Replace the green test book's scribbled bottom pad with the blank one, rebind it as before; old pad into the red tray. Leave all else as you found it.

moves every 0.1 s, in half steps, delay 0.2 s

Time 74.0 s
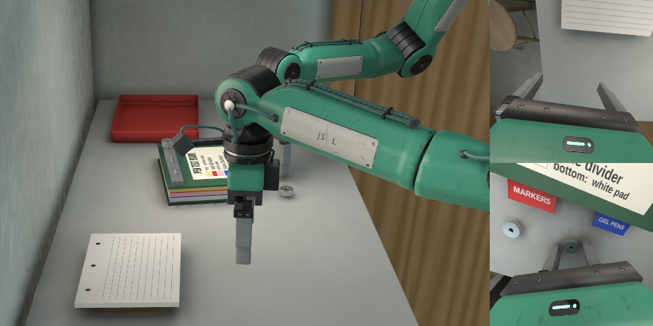C522 R521663631501600500436500577042e594612688 L504636507500600500505500600110e586592465

R502446502500524500500
R502438502500554500500
R496438500500580500500
R488444500500594500500
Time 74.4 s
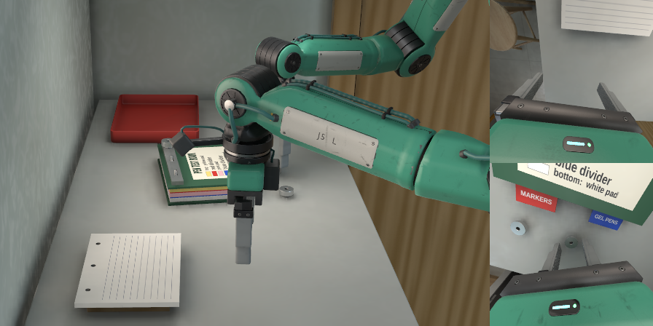C522 R521658631500600500439500579042e594612688 L504636507500600500505500600110e586592465

R470458503500598500500
R450478506500600500500
R436492508500598500500
R430498508500598500500
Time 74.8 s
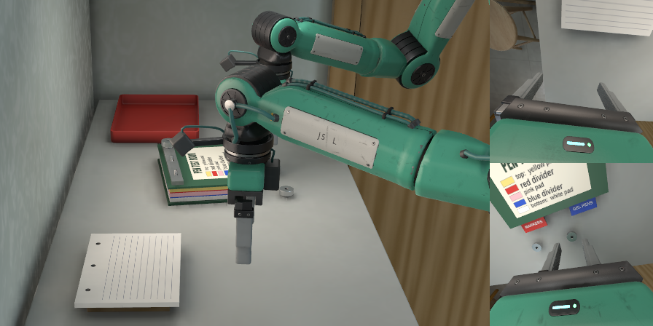C522 R518646631500600499496501600042e594616677 L504636507500600500505500600110e586592465

R430500508502598502500
R430498508502598502500
R428498508500600502500
R428498508500600502500
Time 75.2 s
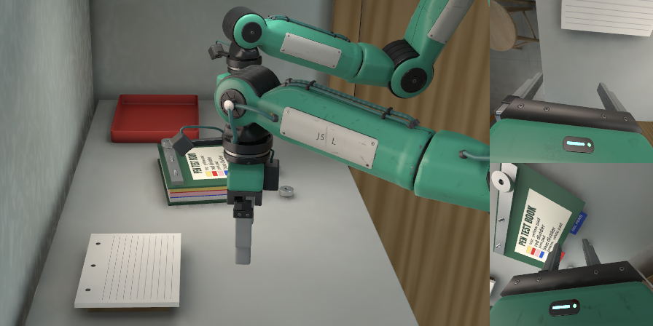C522 R504644633501600499566500575042e587615660 L504636507500600500505500600110e586592465

R428498508502598502500e442464448
R428498510502598500500e437456456
R428498510502598502500e437450460
R428498508502598502500e437446464
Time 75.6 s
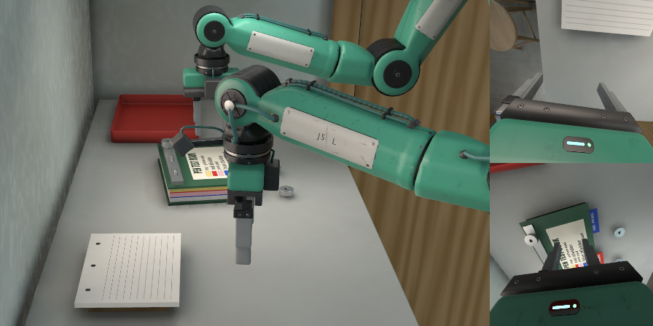C522 R486644634500600499600500500042e576609646 L504636507500600500505500600110e586592465

R436496508502586502500
R450496506502568502500
R468496505500544502500
R488496504500518502500
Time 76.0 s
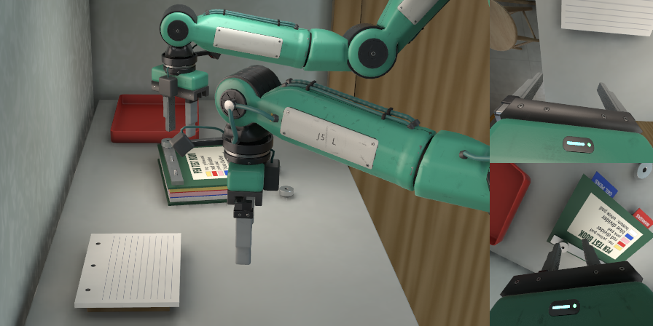C522 R472645635501600500580499440042e563598639 L504636507500600500505500600110e586592465

hold
R502498502500500502500
hold
R502506502
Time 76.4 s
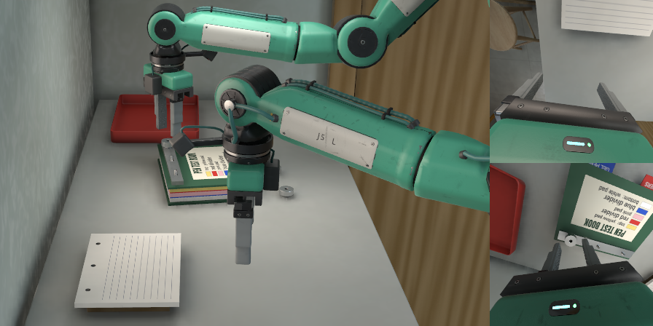C522 R466644636500600500561500421042e559595637 L504636507500600500505500600110e586592465

R502520504
R502530504
R502532504
R502522502
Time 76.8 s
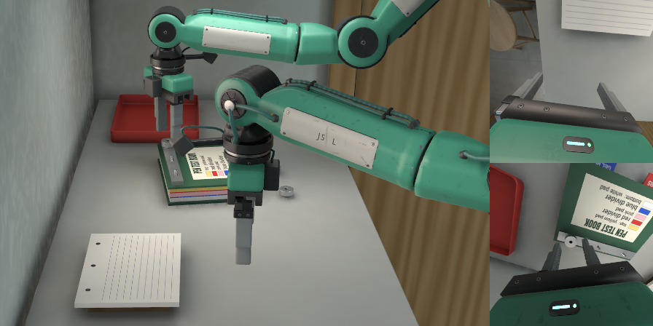C522 R466646636500600500561500421042e560595638 L504636507500600500505500600110e586592465

hold
R502500502
R502498502500500500479
hold
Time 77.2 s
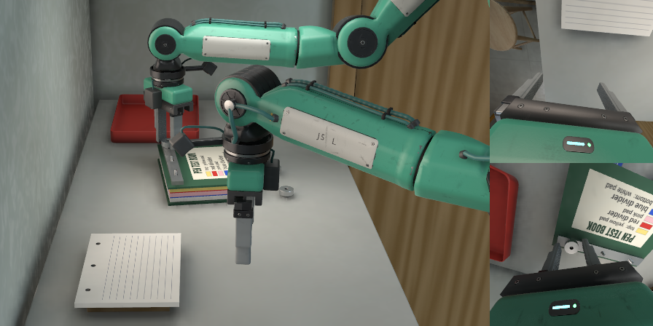C522 R466652636500600500561500421042e560595638 L504636507500600500505500600110e586592465

hold
hold
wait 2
R504498502500452502490
R502498502500404502500
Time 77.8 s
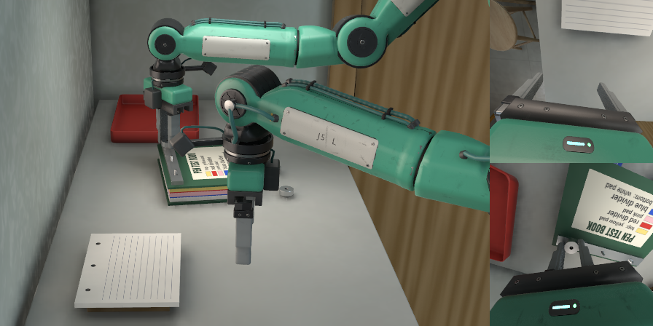C522 R466652636500600500561500421027e559595638 L504636507500600500505500600110e586592465

R502498502500388500500
R502498502500386500500
R504498502500386500500e493496538
R504498502500386500500
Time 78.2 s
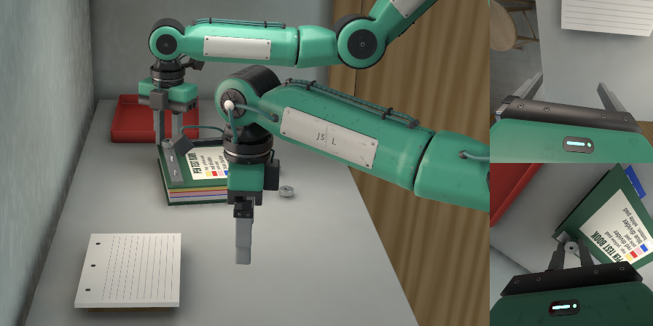C522 R466652636499600500594500466027e559596642 L504636507500600500505500600110e586592465

R504498502500388500500
R504496502500386500500
R504496502500386500500
R504496502500386500500
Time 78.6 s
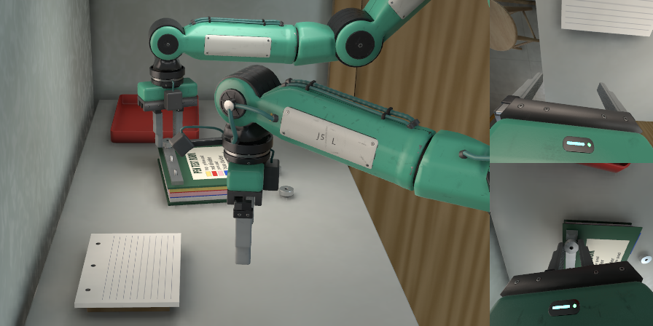C522 R466652636500600500587500549027e559596650 L504636507500600500505500600110e586592465

R504496502498386500500
R504496502498388500500
R502496502500388500500
R502496502500386500500
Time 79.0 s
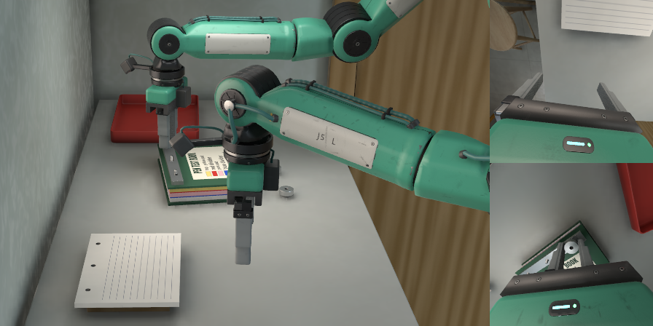C522 R466652636500600500519500598027e557595656 L504636507500600500505500600110e586592465

R502496504500386500500
R502496504500386500500
R502496504500386500500
R502496504500386500500
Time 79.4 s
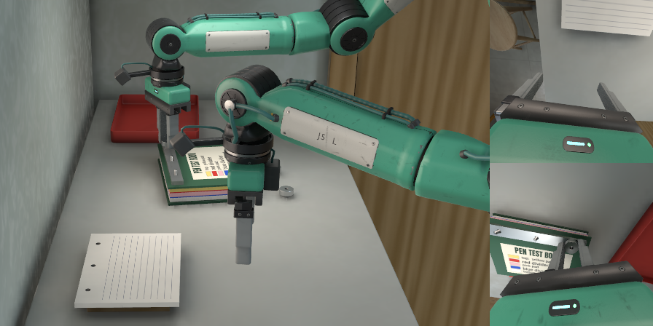C522 R466652636501600500438500579027e556592662 L504636507500600500505500600110e586592465

R502496504500386500500
R502496504500388500500
R500496504500388500500
R500494504500386500500
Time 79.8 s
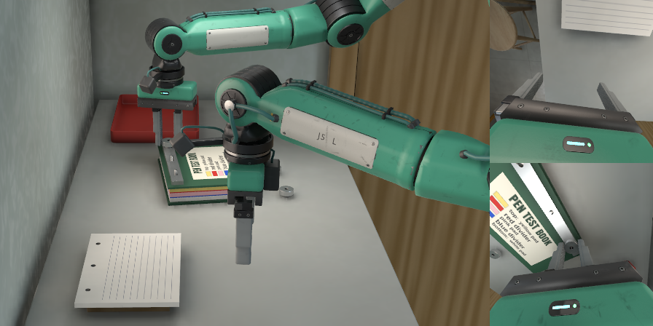C522 R466652636501600500400501503027e554590667 L504636507500600500505500600110e586592465

R500494504500386500500
R500494504500386500500
R500494504500386502500
R500494504500394502500
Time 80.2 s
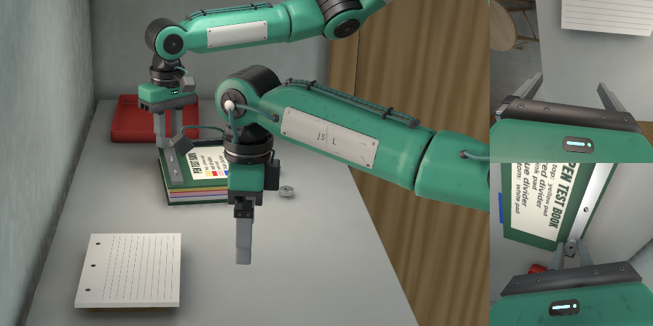C522 R466652636501600500432501427027e552586671 L504636507500600500505500600110e586592465

R500494504500434502500
hold
hold
R500494502500500502500
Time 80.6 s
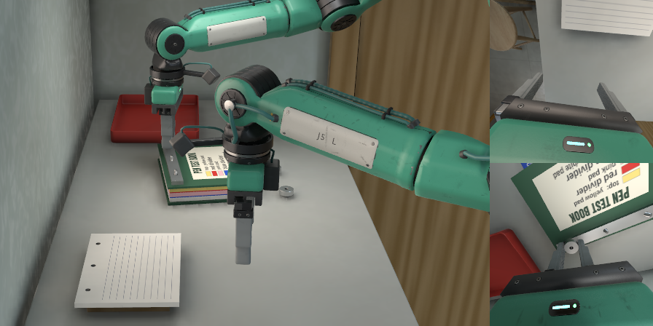C522 R466652636500600501496501400027e551584674 L504636507500600500505500600110e586592465

R500494502500508502510
R500494502500550502508
R500494502500596500500
R502500500500616500500
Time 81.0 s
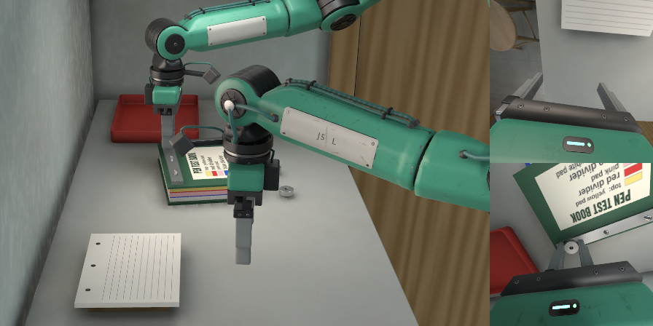C522 R466652636500600501496501400027e551584674 L504636507500600500505500600110e586592465

R504500500500618500500
R504498500500618500500
R504498502500618500500
R504500502500618500500
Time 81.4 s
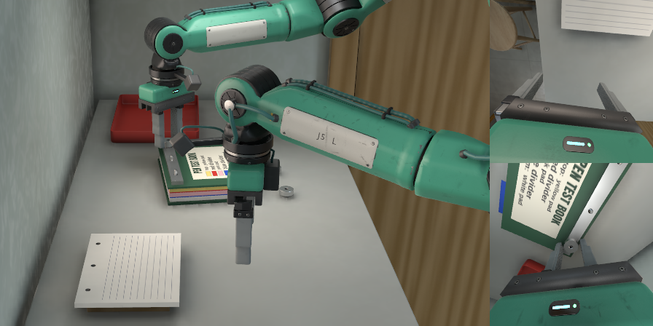C522 R466651636500600500426501433035e552587671 L504636507500600500505500600110e586592465

R502498502500618500500
R502498500500618500500
R502498500502618500500e501506478
R502498502502618500500
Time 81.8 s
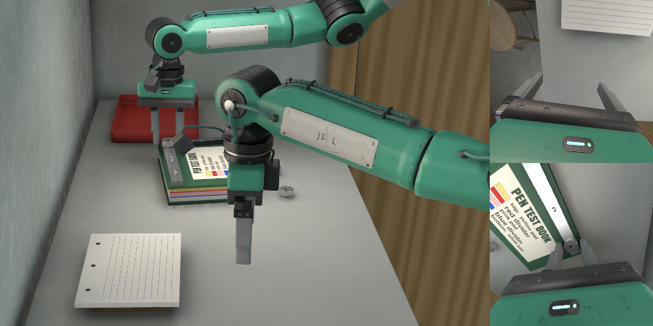C522 R466651636501600500400501506035e554590666 L504636507500600500505500600110e586592465

R504498500500618500500
R504500500500620500500
R504500502500618500500
R502498502500618500500
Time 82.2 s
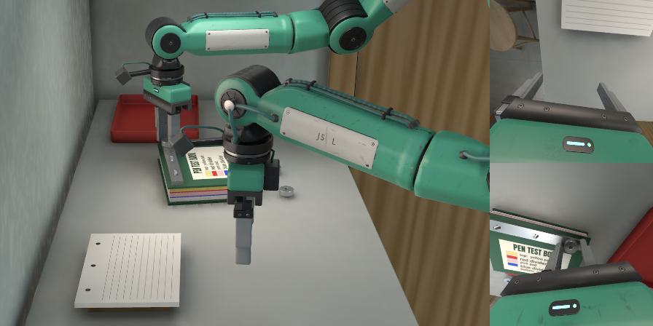C522 R466651636500600500442500581035e556593662 L504636507500600500505500600110e586592465

R502498502500618500500
R502498502500618500500
R504498500500618500500
R504498500500620500500
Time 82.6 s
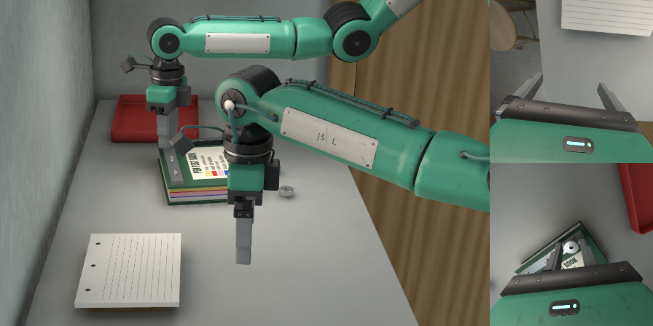C522 R466651636500600499538501592035e557595655 L504636507500600500505500600110e586592465

R502498500502618500500
R502498502502618500500
R502498502500618500500
R504500502500618500500
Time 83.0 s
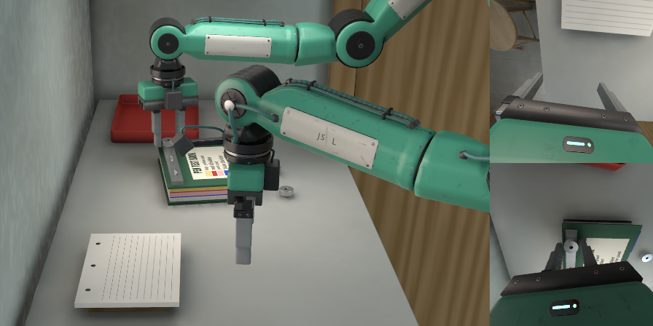C522 R466651636500600500596500527035e559596648 L504636507500600500505500600110e586592465

R502498500500600500490
R502498502502518500500e496494502
R502496502502430502500
R502496502500390502495
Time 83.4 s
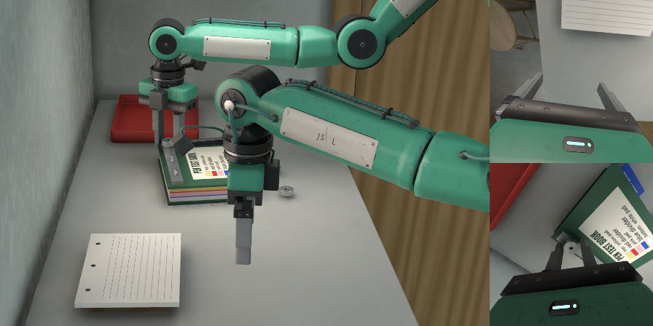C522 R466652636500600500584500446027e559596640 L504636507500600500505500600110e586592465

R502496502498380500500
R502496502500380500500
R502496504500382500500
R502496504500382500500
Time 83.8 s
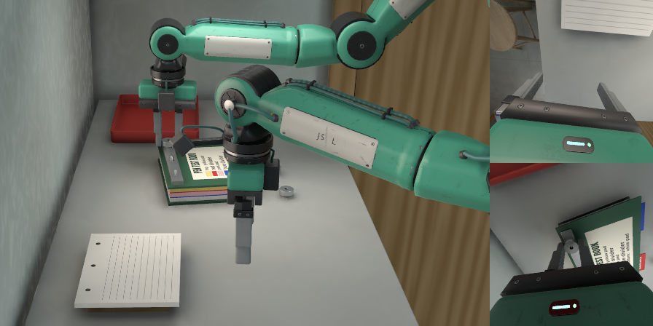C522 R466652636500600500599501512027e559596646 L504636507500600500505500600110e586592465

R502496504500382500500
R502496502500382500500
R502494502500380500500
R502494504498382500500e485482536
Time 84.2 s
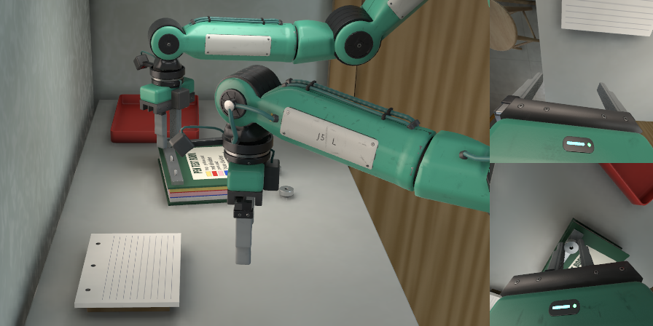C522 R466652636500600500554500584027e558595653 L504636507500600500505500600110e586592465

R502494504498380500500
R502494504500380502500
R502494502500382502500
R500494502500382500500
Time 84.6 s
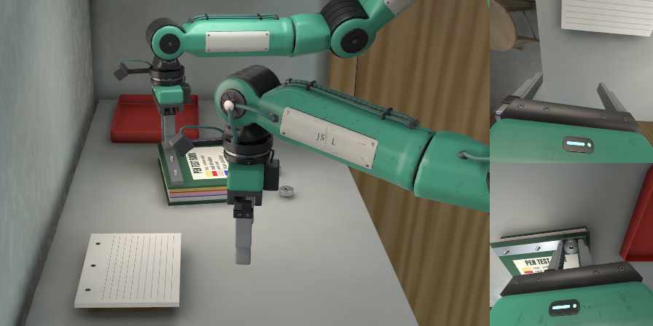C522 R466652636501600500466501594027e556593661 L504636507500600500505500600110e586592465

R500494502500382500500
R500494502500382502500
R500494504500380502500
R500494504500382500500
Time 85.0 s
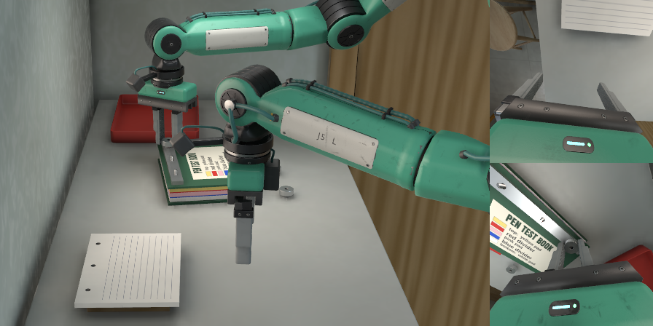C522 R466652636501600500406501533027e554590666 L504636507500600500505500600110e586592465

R500494504500382500500
R500494502500380500500
R500494502500382502500
R500494502500382502500
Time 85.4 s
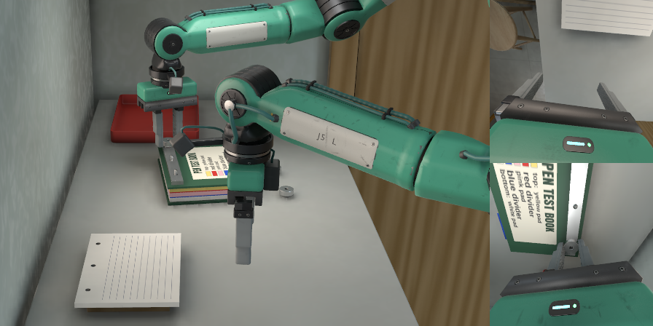C522 R466652636501600501416501446027e552587671 L504636507500600500505500600110e586592465

R500494502500390500500
R502494502500432500500
R502494502500476502500
hold
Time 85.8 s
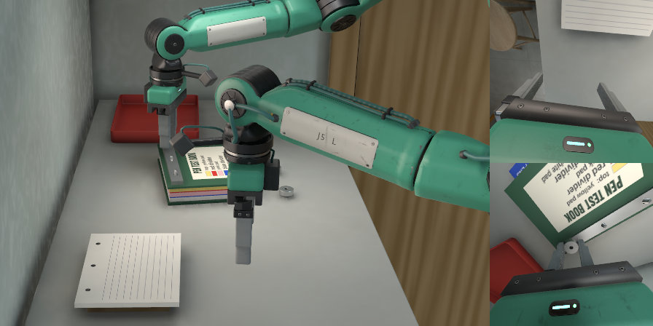C522 R466652636500600501487501401027e550584674 L504636507500600500505500600110e586592465

hold
R502494502500550500510
R502494502500600500508
R502494502500616500500
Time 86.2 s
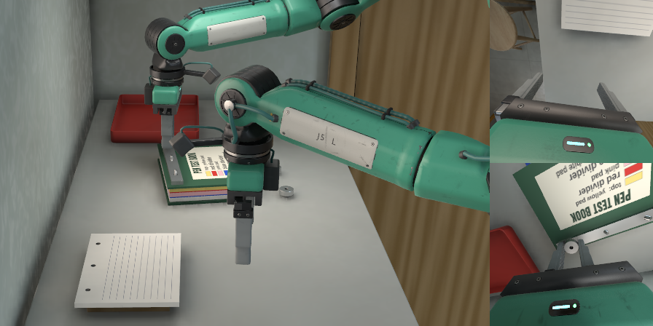C522 R466652636500600501498501400027e550584675 L504636507500600500505500600110e586592465

R506500502500618500500
R504500500500618500500
R502500502500618500500
R504500502500618500500
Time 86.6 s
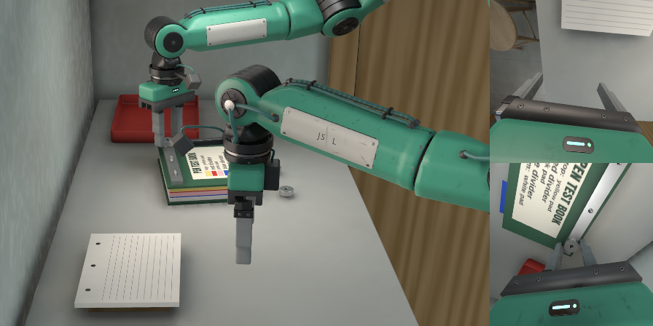C522 R466651636500600501426501433035e552586672 L504636507500600500505500600110e586592465

R504500500500618500500
R504498502500620500500
R504498500500620500500
R502498500500618500500
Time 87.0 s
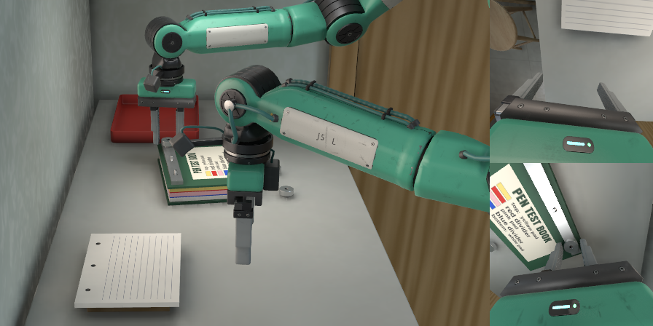C522 R466651636500600500401500516035e554590667 L504636507500600500505500600110e586592465

R502500500500618498500
R502500502500618498500
R502498502502618500500
R504498502502618500500
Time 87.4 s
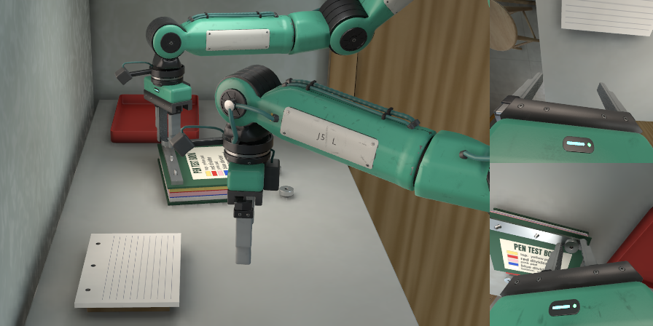C522 R466651636501600499452501588035e556593661 L504636507500600500505500600110e586592465

R504498500500618500500
R502498502500618500500
R502498500500618500500
R504498502502618500500
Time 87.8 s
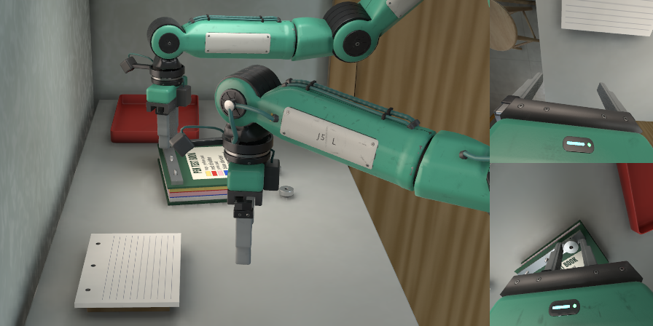C522 R466651636500600499539501592035e558595655 L504636507500600500505500600110e586592465

R504498502502618500500e501498474
R502498500500616500500
R502498502500618502500
R502498500500618500500
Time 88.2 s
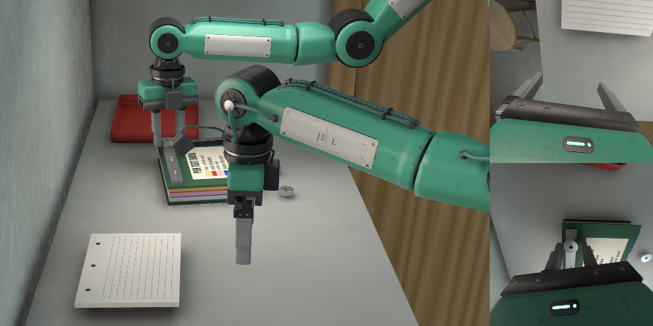C522 R466651636500600500596500528035e559596648 L504636507500600500505500600110e586592465

R502498502502602500489
R502496502502520500500
R504498502500430500500
R504498502500388500500
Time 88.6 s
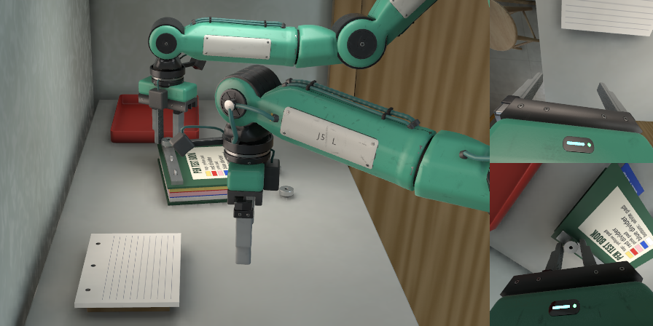C522 R466651636500600500588500453033e559596641 L504636507500600500505500600110e586592465

R502498502500380502496
R502498502498380500500
R502498502498382500500e489492540
R502498502500382500500
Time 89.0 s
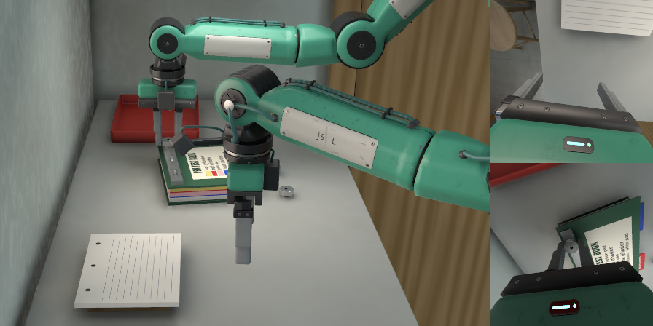C522 R466651636499600500599501511027e559596646 L504636507500600500505500600110e586592465

R502496502500380500500
R502496502500380500500
R502496502500382502500
R502496502498382500500
